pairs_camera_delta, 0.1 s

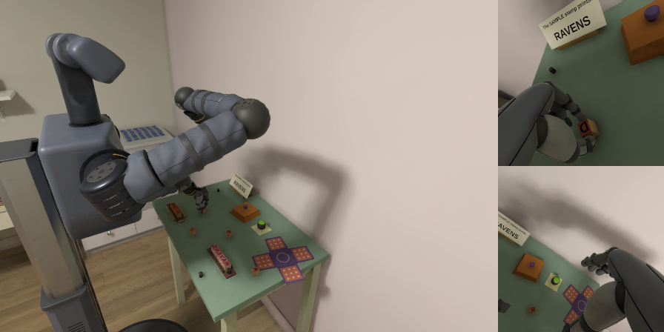R -121 -67 987, -2 90 44, 84 -22 49, 96, tips 15 -12 123, 21 106 124, 4 106 125, -13 107 122, -28 104 102. L -227 206 1305, -2 90 44, -46 38 -80, 13, tips 15 -27 124, 15 -67 125, 6 -44 74, -10 -40 66, -21 -39 59. Base. Camera 795, 2 -90 -44

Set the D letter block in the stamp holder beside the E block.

R: position x=+0 y=+0 z=+0 | L: position x=+0 y=+3 z=+2 rotation rx=+0.1 ry=+0.0 rz=+0.0 grip=-7 thumb thumb_x=+0 thumb_y=-4 thumb_z=+0 index index_x=+0 index_y=+4 index_z=+0 middle middle_x=+0 middle_y=+0 middle_z=+0 ring ring_x=+0 ring_y=+0 ring_z=+0 little little_x=+0 little_y=+0 little_z=+0 | base forward=+0 left=+0 turn_left=+0.0
